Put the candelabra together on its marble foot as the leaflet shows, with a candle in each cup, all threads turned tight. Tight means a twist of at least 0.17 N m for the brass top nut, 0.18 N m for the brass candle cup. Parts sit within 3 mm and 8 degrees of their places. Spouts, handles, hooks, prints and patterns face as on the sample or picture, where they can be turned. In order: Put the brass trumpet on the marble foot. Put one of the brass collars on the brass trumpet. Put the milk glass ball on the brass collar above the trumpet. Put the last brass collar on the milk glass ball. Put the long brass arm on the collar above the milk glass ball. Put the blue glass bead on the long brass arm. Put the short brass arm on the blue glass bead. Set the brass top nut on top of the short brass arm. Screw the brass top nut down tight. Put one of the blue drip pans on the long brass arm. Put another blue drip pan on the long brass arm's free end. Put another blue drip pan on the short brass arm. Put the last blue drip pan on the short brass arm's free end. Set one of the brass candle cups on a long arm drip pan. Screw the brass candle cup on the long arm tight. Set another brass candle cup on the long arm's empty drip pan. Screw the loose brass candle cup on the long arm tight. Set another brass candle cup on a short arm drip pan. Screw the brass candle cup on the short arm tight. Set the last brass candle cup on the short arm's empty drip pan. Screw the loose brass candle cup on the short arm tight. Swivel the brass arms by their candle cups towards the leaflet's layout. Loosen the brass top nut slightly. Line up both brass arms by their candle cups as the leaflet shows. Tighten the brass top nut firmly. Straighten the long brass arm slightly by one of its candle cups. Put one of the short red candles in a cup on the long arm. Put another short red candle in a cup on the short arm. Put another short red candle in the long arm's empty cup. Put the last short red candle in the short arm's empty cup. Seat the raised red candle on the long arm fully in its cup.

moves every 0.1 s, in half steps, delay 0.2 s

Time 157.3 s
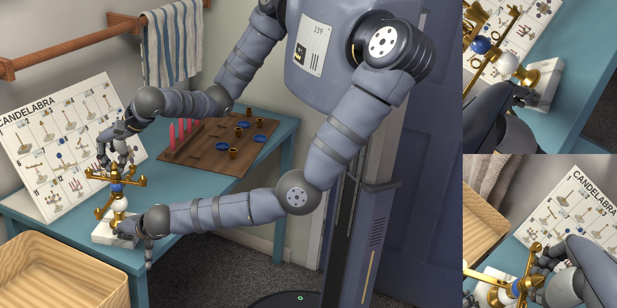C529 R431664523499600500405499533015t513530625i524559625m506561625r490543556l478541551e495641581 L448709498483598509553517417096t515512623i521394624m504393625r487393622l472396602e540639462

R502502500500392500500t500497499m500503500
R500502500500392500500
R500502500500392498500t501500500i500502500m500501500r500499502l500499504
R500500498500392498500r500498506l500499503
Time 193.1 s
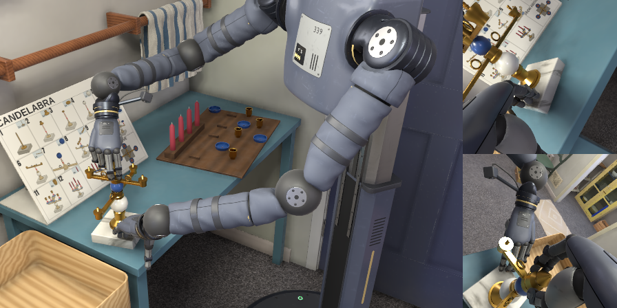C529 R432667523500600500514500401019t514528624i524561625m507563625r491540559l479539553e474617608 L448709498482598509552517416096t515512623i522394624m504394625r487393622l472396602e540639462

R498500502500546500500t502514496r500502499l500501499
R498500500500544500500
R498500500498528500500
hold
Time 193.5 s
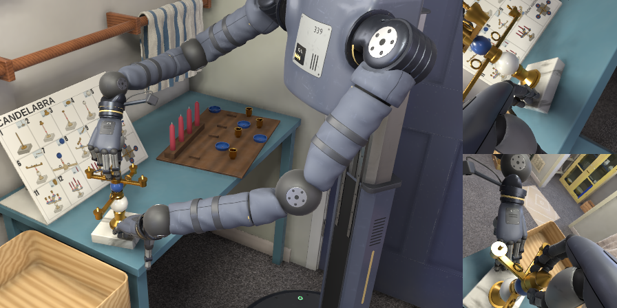C529 R432667523500600500494500400019t514528624i524561625m507563625r490541557l479540552e476618612 L448709498482598509552517416096t515512623i522394624m504393625r487393622l472396602e540639462

R498500500500502500500t503514496i498494498l500501500
Rt504517495i498493498m499491496 Lm501504501
Rt504519494i498492497m499490495
R500500500500504500500t503520494i498491497m499489495
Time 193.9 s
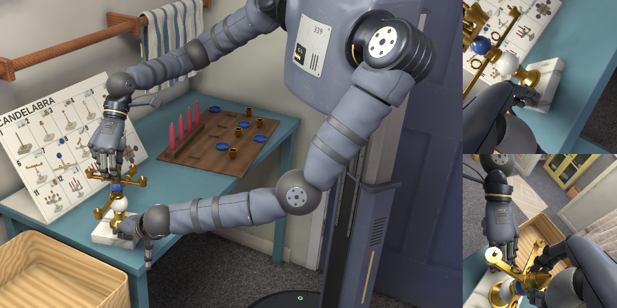C529 R432667523500600500477500403019t514528624i524561625m507563625r490542556l478541551e478619613 L448709498482598509552517416096t515512623i522394624m504393625r487393622l472396602e540639462

R500500500500520500500
R498500500500538500500
R498500500500546500500
R498500500500544500500t503513496i499494498m500493497r500501499
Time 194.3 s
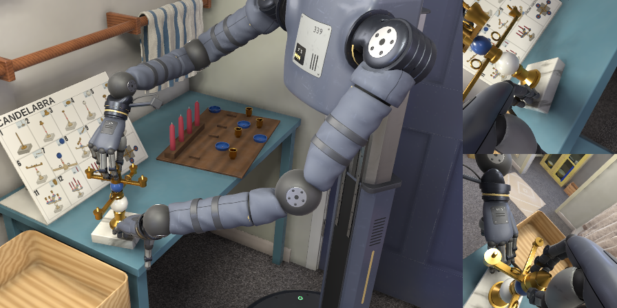C529 R432668523500600500471500404019t514528624i524561625m506563625r490542556l478542551e479619614 L448709498482598509552517416096t515512623i522394624m504394625r487393622l472396602e540639462

R498500500500528500500
Rt504515496i499493498m499492497
Rt504518495m499490496
Rt504520494i498492497m499489495
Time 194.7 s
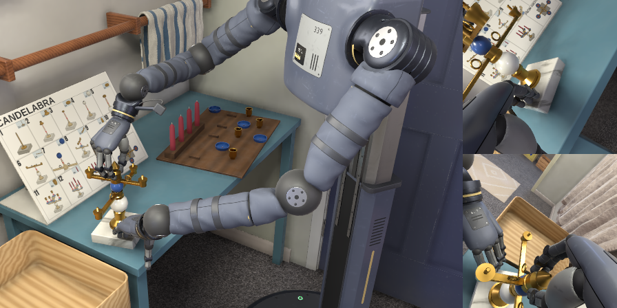C529 R432668523500600500445500417019t514528624i524561625m507563625r490543556l478542551e481622614 L448709498482598509552517416096t515512623i522394624m504394625r487393622l472396602e540639462

R498500500500504500500
R498500500500522500500
R500500500500540500500m500490496
R500500500500546500500
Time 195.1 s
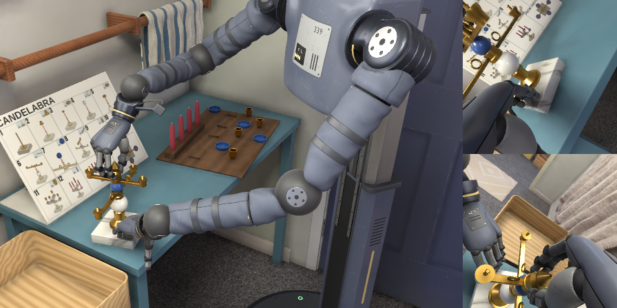C529 R432668523500600500443500418018t514528624i524561625m506562625r490543556l478542551e482622614 L448709498482598509552517416096t515512623i522394624m504394625r487393622l472396602e540639462

R498500500500544500500
R498498500502528500500
Rt507519494
R498500502500502500500
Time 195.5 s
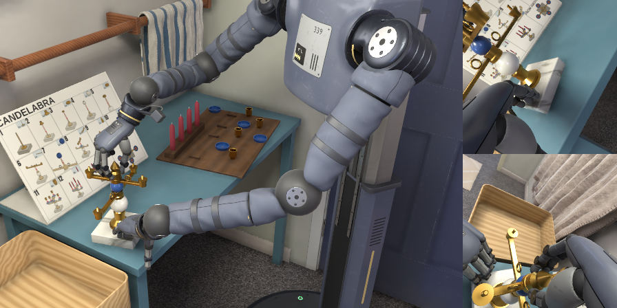C529 R432668523500600499419500441018t512529624i524561625m506563625r490543556l478542551e485627611 L448709498482598509552517416096t515512623i522394624m504394625r487393622l472396602e540639462

hold
Rt505515496i498494498m499492497
Rt501505499i499498499m500497499
R500500500500498500500t499499500i500501500m500501500 Lm500504501
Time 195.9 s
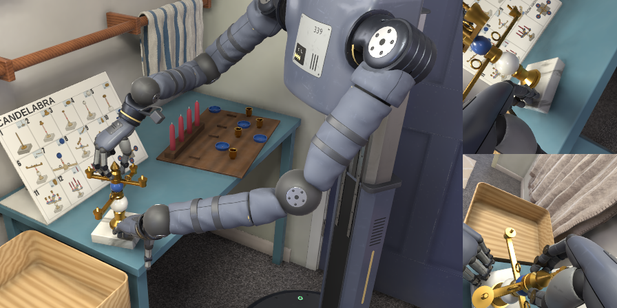C529 R432668523500600500418500443018t513528624i524561625m506563625r490543556l478542551e485628610 L448709498482598509552517416096t515512623i522394624m504393625r487393622l472396602e540639462

Rt500498500i500502500m500502500
R500500500500494498500t500497500i500503500m500503500
R500500500500476498500t500496500i500504500m500504500
R500500500500454500500t501495500i500507500m500506500r500498504l501498503
R500502500500434500500t502498500l500499503
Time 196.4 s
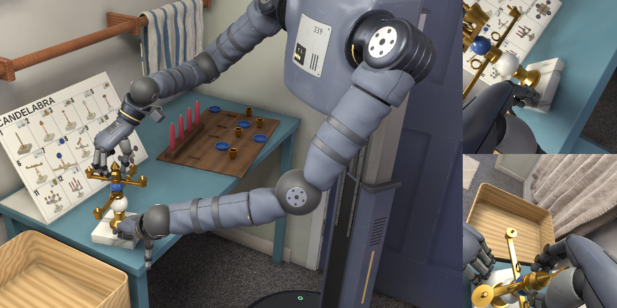C529 R432667523500600500421500439025t513525624i524564625m506566625r490543556l478542551e485628610 L448709498482598509552517416096t515512623i522394624m504394625r487393622l472396602e540639462

R500502500500420500500i499504500r500498507l501498505
R498500500500414500500r500500504l500499503
R498500500500412500500r500500502
R500500498500410500500r500500502l500500502
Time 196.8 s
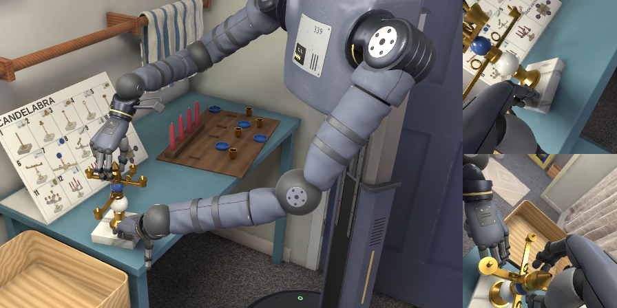C529 R432668523500600501463501407033t514522624i524571625m506571625r490541561l478540555e480620614 L448709498482598509552517416096t515512623i522394624m504394625r487393622l472396602e540639462

R502500498498414498500 Lm501503501
R500498498498426498500r500500502
R500498498500442500500r500500502l500500502
R500500500500468500500
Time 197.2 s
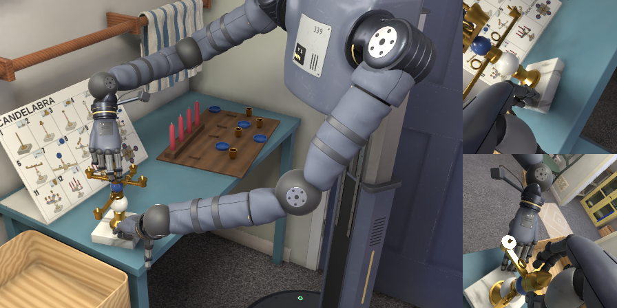C529 R432668523500600500526500404034t514523624i524571625m506571625r490541564l478540558e473616607 L448709498482598509552517416096t515512623i522394624m504394625r487393622l472396602e540639462

Rr500499501l501500501
hold
hold
R498502500500500502500t501504500i500497500m500495500
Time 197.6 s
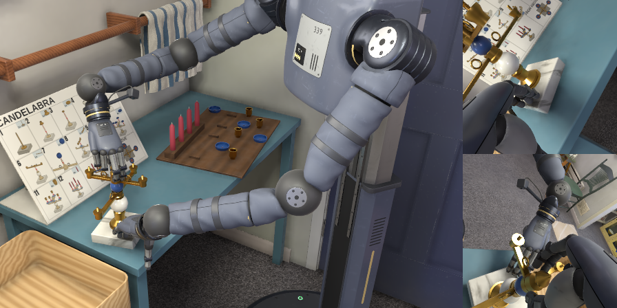C529 R432667523501600500545500411034t514523624i524571625m506571625r490540566l479539559e470615601 L448709498482598509552517416096t515512623i522394624m504393625r487393622l472396602e540639462

R498502500502498502500 Lm501504500
Ri500497500m500495500
R500500500500498500500t500503500i500497500m500495500
Ri500497500m500495500
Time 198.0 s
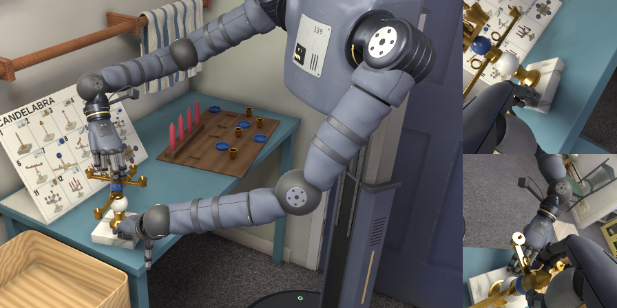C529 R432668523500600500546501411028t515525624i524569625m506567625r490540566l479540559e469615601 L448709498482598509552517416096t515512623i522394624m504394625r487393622l472396602e540639462

Rt500503500i500497500m500495500
R500500498500502500500t500498501i500497501m500501500 Li499500500m501504501
R500500500500504500500t500498500i500497500m500501499
R500500500500502500500i500495500
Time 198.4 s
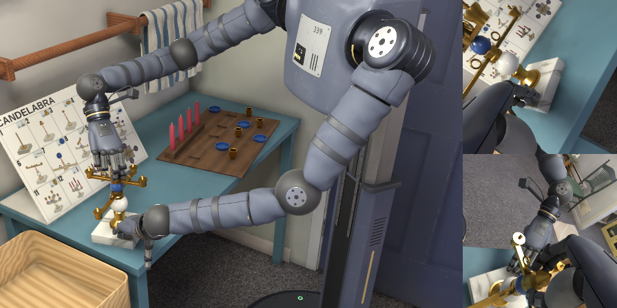C529 R432668523499600500547501412022t515527624i524565625m506563626r490540566l479540559e469614601 L448709498482598509552517416096t515512623i521394624m504394625r487393622l472396602e540639462

R500500500500502500500t500503500i500499500m500499500 Lm501504502
R498500500500518500500t501511498i499496499m500495499r500500499l500500499
R498500502500538500500t501518495i499493497m500492497r500500497l500500497
R500500502500546500500t502519495i499491497m500492497 Lm500504501
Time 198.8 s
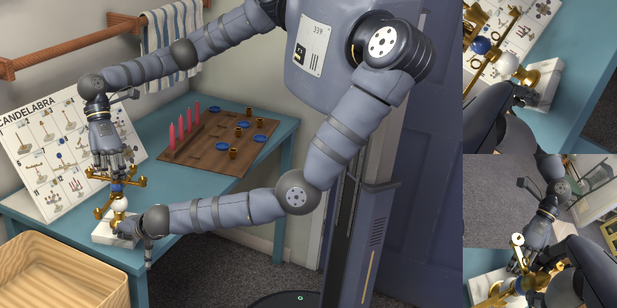C529 R432667523499600500543501410022t515526625i524563626m506563625r490540566l479540559e470615601 L448709498482598509552517416096t515512623i521394624m504394625r487393622l472396602e540639462

R500500500500544500500t503519495i499490497m500491497r500500497l501500498
R498500498498528500500t506520494i498490497m499489496r500500497l501501498
Rt507521494i498490497l500500498
Rt508521493r500500497l500500498
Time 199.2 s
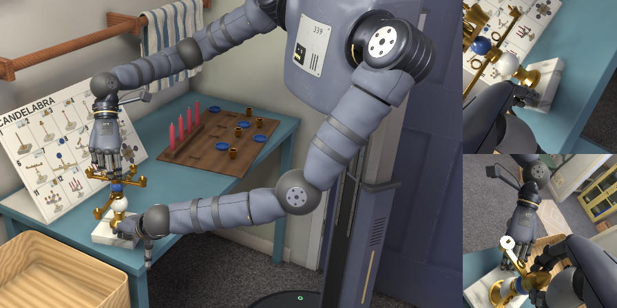C529 R432668523500600501516501401018t512529624i524562625m507563625r490540563l479540556e473616608 L448709498482598509552517416096t515512623i521394624m504394626r487393622l472396602e540639462

Rr500500497l500500498
R500500500500504500500
R500500500502522500500r499501498l500501498
R500500500502538500500 Lm501503500
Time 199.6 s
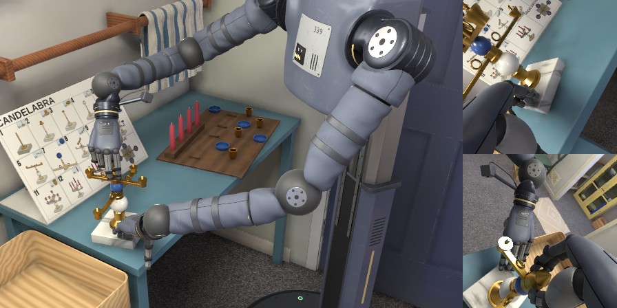C529 R431668523500600500511500401018t513529624i524562625m506562625r491540559l479540553e474616609 L448709498482598509552517416096t515512623i521394624m504394626r487393622l472396602e540639462

R500500500500546500500
R500500500498546500500t508521493r500501499l500501499
R500500498500528500500
R500500498500510500500
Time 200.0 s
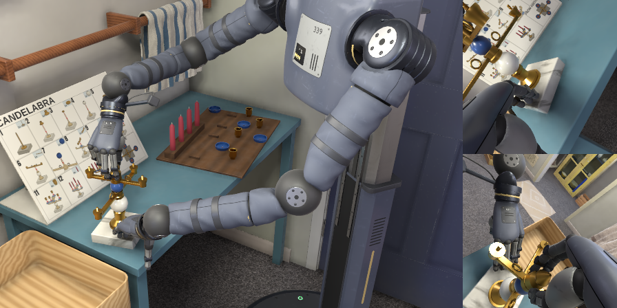C529 R431668523500600500483500401018t512529624i524562625m506562625r490541557l478541552e476617612 L448709498482598509552517416096t515512623i521394624m504394625r487393622l472396602e540639462

Rt509521493i497489496r500502499
Lm500503501
R500500500500504500500
R498500500500522500500
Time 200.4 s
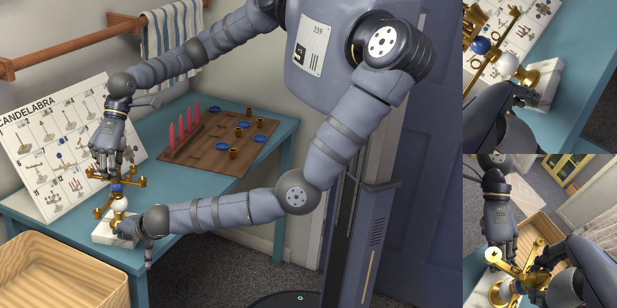C529 R431668523500600500475500403018t512529624i524562625m506562625r490542556l478542551e477617614 L448709498482598509552517416096t515512623i521394624m504394625r487393622l472396602e540639462

R498500500500540500500 Lm501503502
R498500500500548500500
R498500500500546500500t510522493m500490495
R498500500500528500500
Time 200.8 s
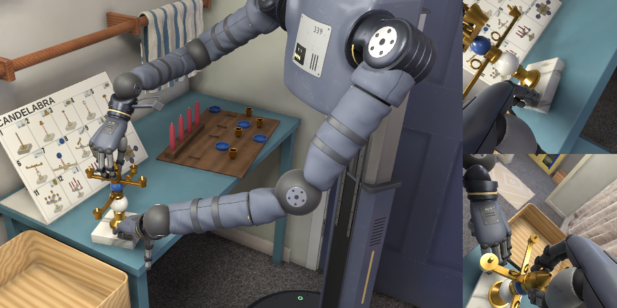C529 R431668523500600500457500410018t512529624i523562625m506562625r490543556l478542551e479619615 L448709498482598509552517416096t515512623i521394624m504394625r487393622l472396602e540639462

hold
hold
R500500498500522500500 Lm500503500
R500500498500542500500t511522493i498490497
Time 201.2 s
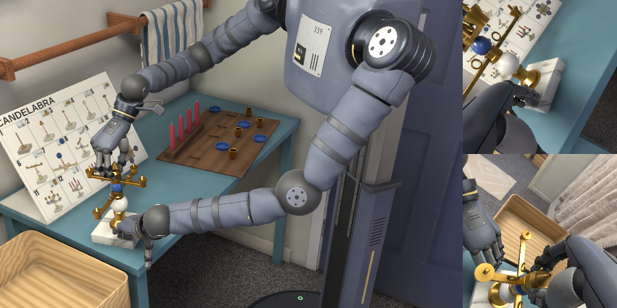C529 R431668523500600500443500418018t512529624i523562625m506562625r490543556l478542551e481621615 L448709498482598509552517416096t515512623i521394624m504394626r487393622l472396602e540639462

R500500498500550500500
R500500498500546498500e510520479
R500500498500528500500 Lm501503501
R500500498
